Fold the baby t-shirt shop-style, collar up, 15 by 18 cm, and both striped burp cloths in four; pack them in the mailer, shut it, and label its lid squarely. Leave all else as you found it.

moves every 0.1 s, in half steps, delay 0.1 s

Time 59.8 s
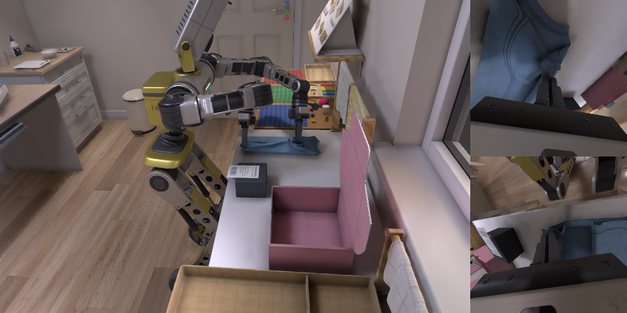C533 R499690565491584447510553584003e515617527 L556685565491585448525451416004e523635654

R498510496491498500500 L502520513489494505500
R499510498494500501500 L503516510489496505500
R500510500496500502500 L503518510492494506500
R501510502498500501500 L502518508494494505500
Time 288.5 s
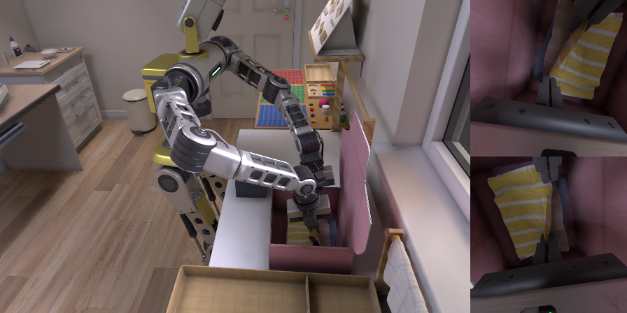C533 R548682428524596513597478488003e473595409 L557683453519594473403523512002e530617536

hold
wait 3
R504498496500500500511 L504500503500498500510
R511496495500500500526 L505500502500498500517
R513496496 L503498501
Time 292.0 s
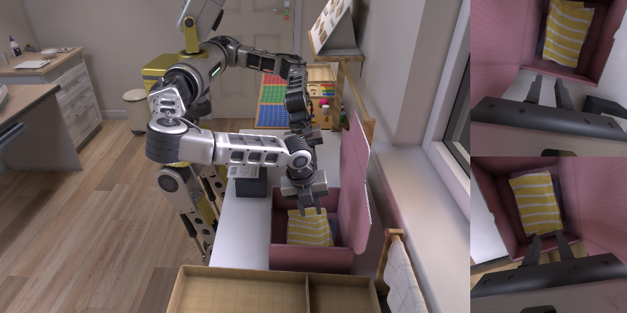C533 R541656421524596513597478488030e458587406 L549656472519594473403523512026e548605558

R479490490 L491492518
L496496509
hold
hold
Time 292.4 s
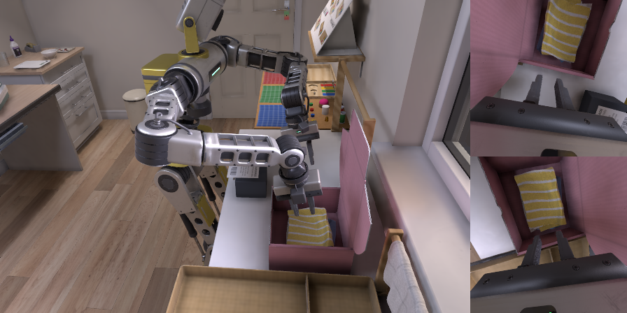C533 R538655420524596513597478488030e455587405 L548655474519594473403523512026e549604561

hold
R497498504502500499500 L501496511500502500500
R498494510504500498496 L503492523500502500503
R499488516505500497500 L508484538498502501500
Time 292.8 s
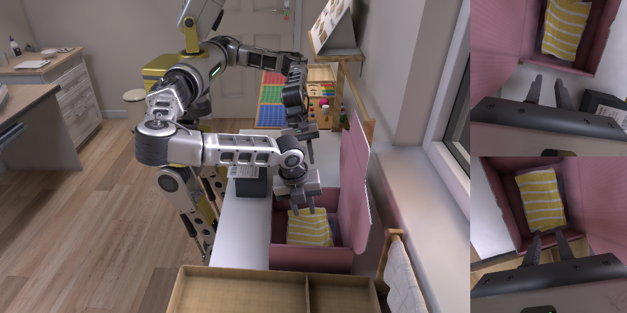C533 R538655421524596514597477488030e454587405 L548655476519594473404523513026e549604561

R498486523510500497495 L512480550496504502500
R496484529512502496500 L513474563496506500500
R496482531512502496496 L514472569497506499500
R496480533512502496500 L514470573498506501500
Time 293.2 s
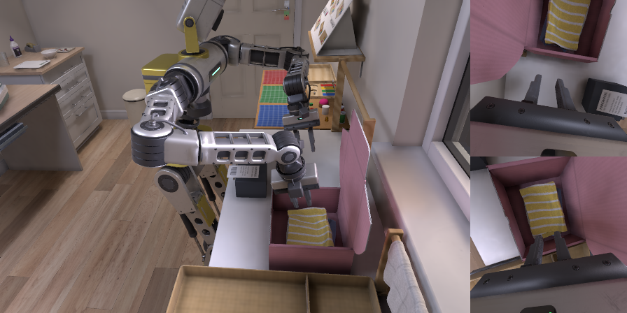C533 R537652426527594520596476485019e452588405 L551650488518594470404523515029e553603573

R496480533512502496497 L514472573496506502503
R496480533512500496500 L516472572496506502500e500484585
R496480531512500496497 L514472573496506502500
R496482531513502498500 L514470572497506499500
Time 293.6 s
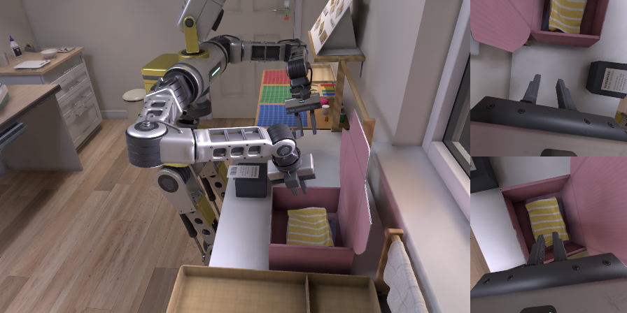C533 R536647434530591529595475482013e449588405 L555642506515593466405523519032e553600596

R496482533513502498497 L515470571497506499503
R496480533512502496500 L516470572496506502500
R496480533513502496500 L514472573496504502500
R496480533513502496500 L514472573498504501500
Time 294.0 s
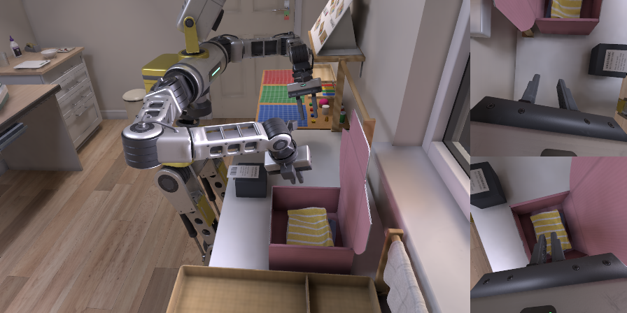C533 R536643441532588536594474479010e448588405 L558636520514592463405523522035e550599610

R496482531512500496496 L515472571498506501503
R496482531512500496500 L515470571496506500500
R496480531513502498495 L514472572496506500500
R495482530510502497500 L513474565498506501500
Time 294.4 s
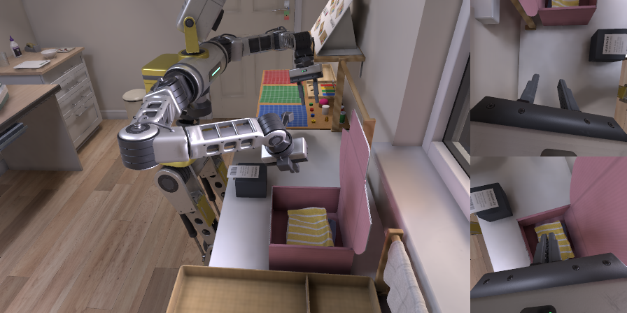C533 R535639448535583544593474475000e446589405 L561630536512591459406524526038e543597626

R496484524510502497500 L513478556498504501500
R498488519508500498500 L510484542498502501500
R500494513505500497500 L505490529498502501503
R501498506 L503494514
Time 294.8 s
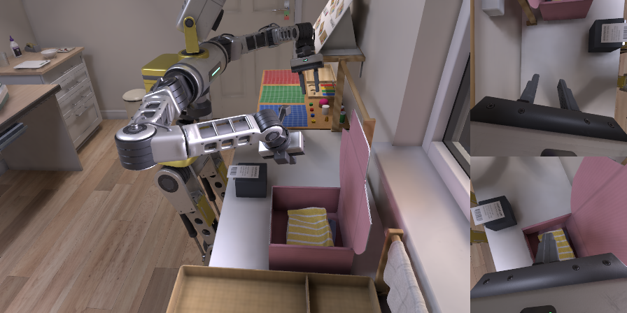C533 R534635453537579548593474473000e445589405 L563626548511590458407524528038e535596636

hold
hold
R500500500
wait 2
B500500502
B498500507
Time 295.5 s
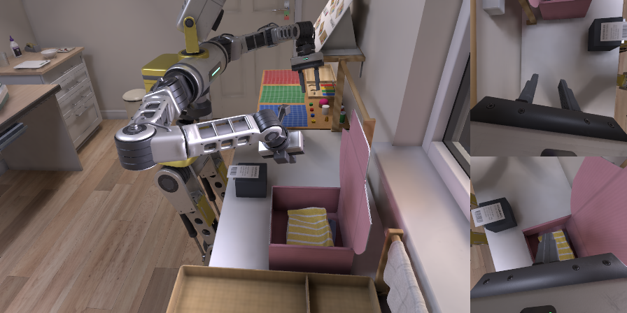C533 R534635453537579549592474472000e445589405 L563625549510590457407524528041e534596637

B497500514
B495500522
B494500529
B492500536
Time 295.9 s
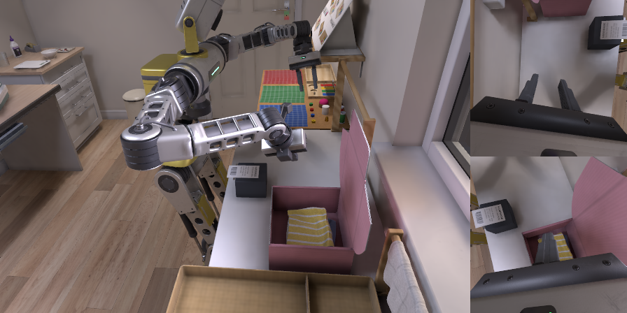C533 R536635457535579550593474476000e449589405 L562625554512590458406524524041e528596641

R501500502 B490499543
L499500503 B489499550
B488499555
B487500560
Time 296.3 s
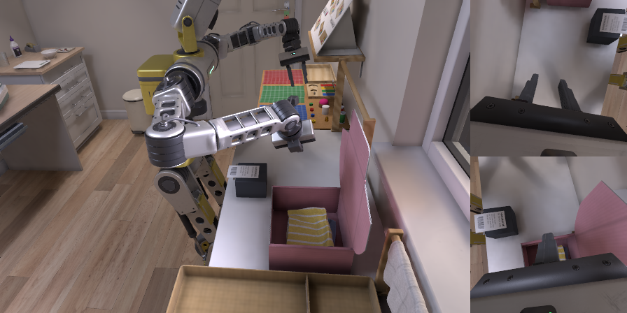C533 R543635472527579555596474491000e466589408 L553625571518590460403524510041e503596654

B485500565
B484499570
R498498501 B484498574
L500500500 B484498577
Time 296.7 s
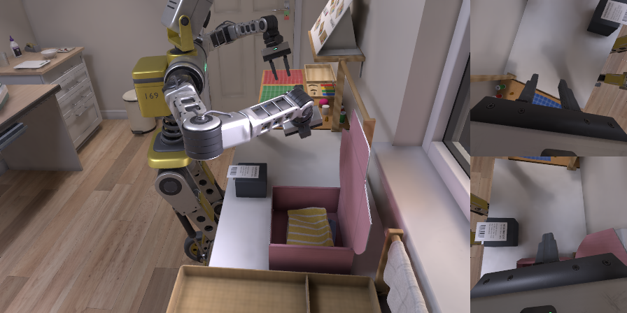C533 R547635490517579559596474508000e481589413 L540625590525590464403524493041e480596661

R501500502500498500500 B483499579
B482499580
B482499582
B482499582
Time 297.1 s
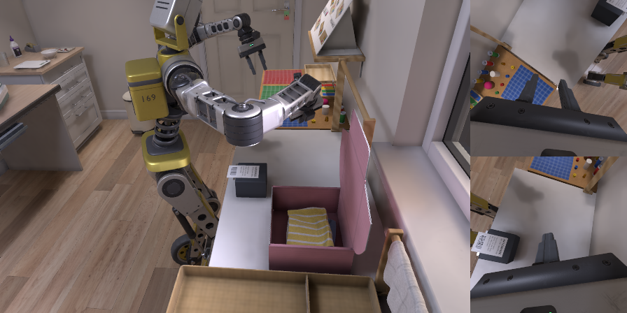C533 R548635516501579561591474532000e503589425 L517625611533590471408524470041e441596666

B482499582
B482498581
B483498579
B483499576
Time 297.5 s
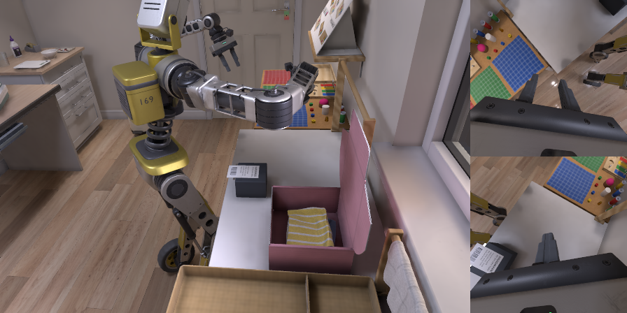C533 R542635542486579560580474554000e522589443 L488625626539590480419524447041e401596660

B484499573
B485499570
B486499566
R502500499 B486499561
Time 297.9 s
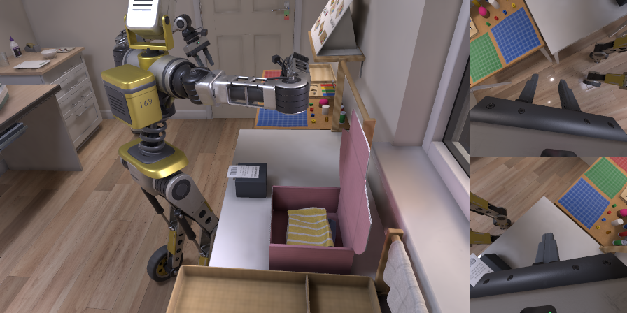C533 R530635566471579554564474572000e536589467 L456625633543590491434524428041e360596643

B487500555
R501500497 B489500549
R502500499500502500500 B491500543
B492499537
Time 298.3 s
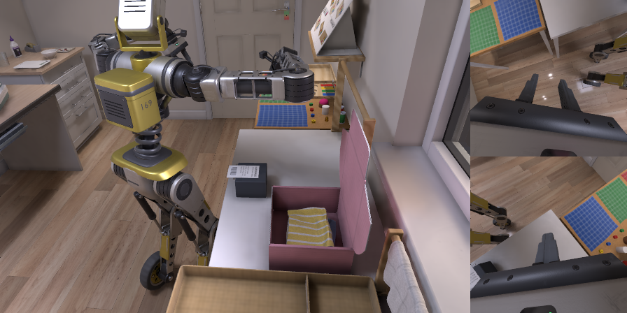C533 R520635578464579549553474581000e540589478 L437625634544590497446524420041e344596631

L502500499 B494499530
R499500498 B495500522
B497500515
R502500499 L503500501 B498500507
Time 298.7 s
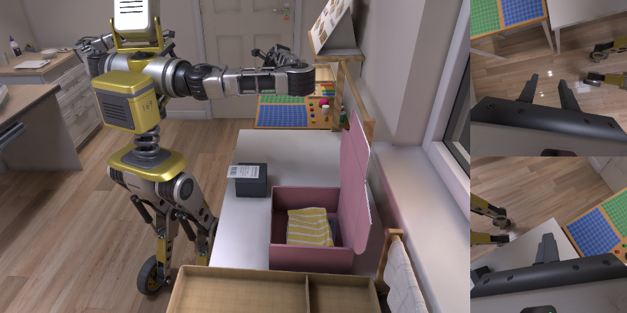C533 R513635585459579546546474585000e542589488 L425625633544590502454524415041e332596621

B496500502
B488500500
B477500500
B465500500
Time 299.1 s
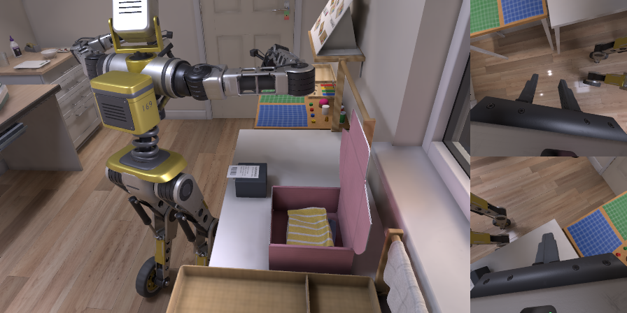C533 R511635584459579545544474586000e541589487 L423625631544590502455524414041e330596618

B455500500
B447500501
B441500501
B438500501
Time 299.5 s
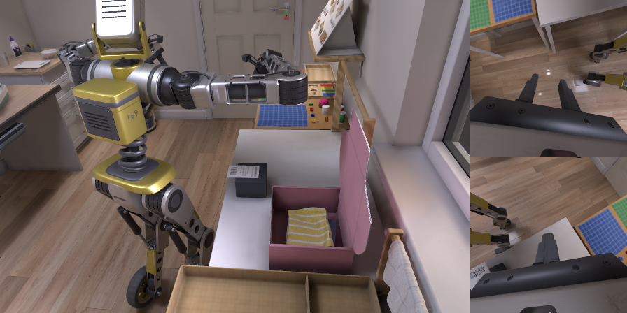C533 R503635567459579545544474586000e533589470 L414625614544590502455524414041e322596602

L499500498 B436500500
B436500500
B439500501
B444500501
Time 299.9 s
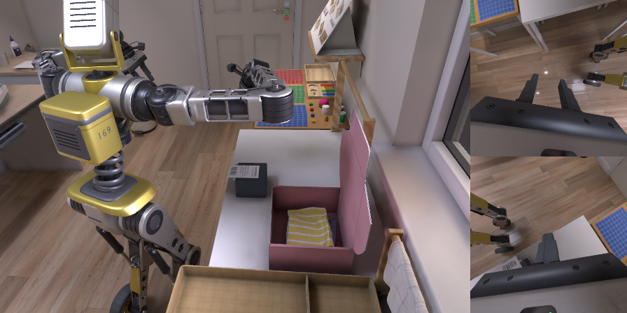C533 R489635542459579545544474586000e520589445 L401625589544590502455524414041e308596576

B451500501
B460500500
B470500500
B481500500
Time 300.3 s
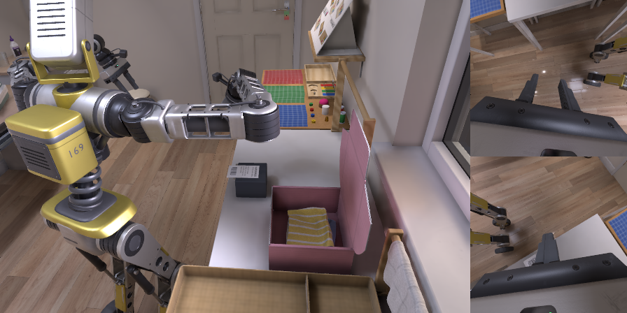C533 R478635521459579546544474586000e508589423 L390625567544590503455524414041e297596554

B492500500
B499500496
B502500489
B502500480
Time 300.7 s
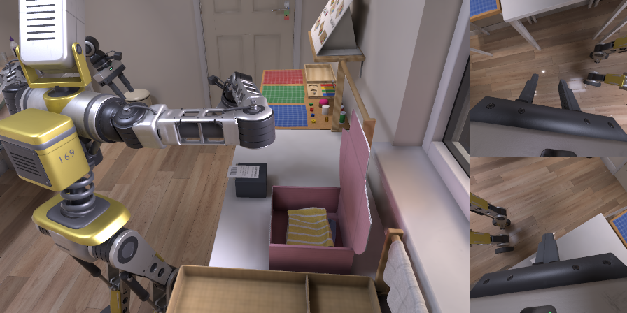C533 R477635517459579546545474585000e507589420 L389625565544590502454524414041e297596553

B502500471
R501500497 B503500463
L502500499 B504500456
B504500449
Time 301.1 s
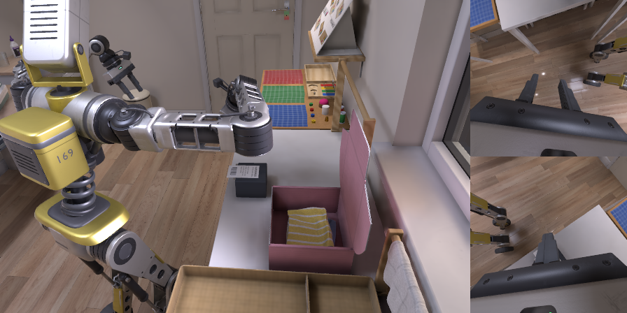C533 R483635510463579549551474582000e505589411 L398625564544590498448524418041e305596560

B505500443
B506500437
L503500501 B506499431
B506499427
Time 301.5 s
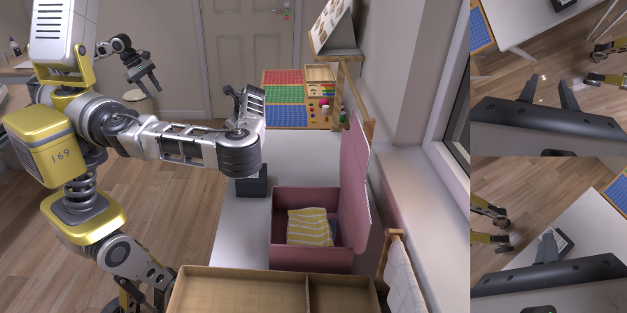C533 R492635493472579555565474571000e497589392 L419625561543590491434524428041e326596573

R501500497 B507499424
B507500422
B507500420
B507499419
